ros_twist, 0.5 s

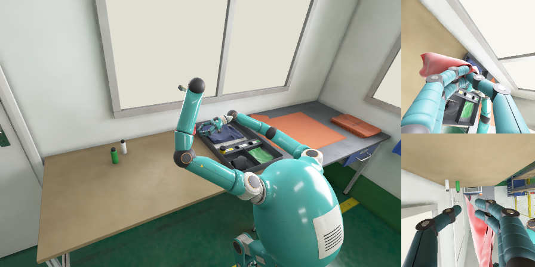R 600 194 995, 8 93 -35, -100 9 1, 24, tips 0 -21 145, 12 20 147, -12 20 146. L 544 301 1242, 68 -31 -66, 32 -69 65, 0, tips 0 4 143, 12 -6 145, -12 -5 145. Base. Camera -354 797 1727, 70 -45 -55, -49 -87 8

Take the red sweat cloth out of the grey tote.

right_twist: {linear: {x: 0.008, y: -0.004, z: -0.013}, angular: {x: 0.08, y: 0.00, z: 0.05}}
right_gripper: {position: 0.030}
right_thumb: {thumb_x: 0.000, thumb_y: -0.002, thumb_z: 0.000}
right_index: {index_x: 0.000, index_y: 0.003, index_z: 0.000}
right_middle: {middle_x: 0.000, middle_y: 0.002, middle_z: 0.000}
left_twist: {linear: {x: -0.019, y: 0.007, z: 0.022}, angular: {x: 0.00, y: 0.00, z: 0.00}}
left_gripper: {position: 0.000}
left_thumb: {thumb_x: 0.000, thumb_y: 0.000, thumb_z: 0.000}
left_index: {index_x: 0.000, index_y: 0.000, index_z: 0.000}
left_middle: {middle_x: 0.000, middle_y: 0.000, middle_z: 0.000}
cmd_vel: {linear: {x: 0.000, y: 0.000}, angular: {z: 0.000}}
